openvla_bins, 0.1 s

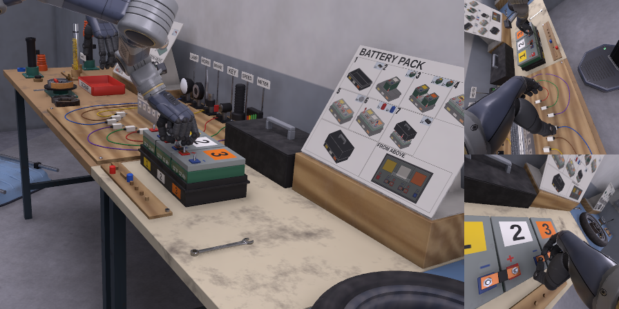R -134 -20 1353, -6 94 33, 95 16 -27, 7, tips 18 32 105, 18 62 108, 7 45 62, -10 43 56, -22 42 51. L -409 -288 1642, -24 84 48, -68 -50 54, 85, tips 15 3 124, 21 -97 125, 4 -97 125, -12 -98 122, -27 -94 107. Base. Camera 534, 6 -94 -32

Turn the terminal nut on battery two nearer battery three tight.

128 128 128 130 91 114 19 128 128 128 128 128 128 128 128 130 128 128 129 128 128 129 128 128 128 128 128 128 226 128 128 128 128 128 128 128 128 128 128 128 128 128 128 128 128 128 128
